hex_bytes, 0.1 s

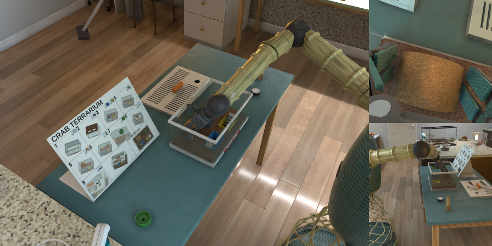R 23 1041 1011, -45 85 29, 54 0 84, 102. Base. Camera 1102, 0 71 71, 100 0 0

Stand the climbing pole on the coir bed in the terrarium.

80F8037D080080080017B800800800
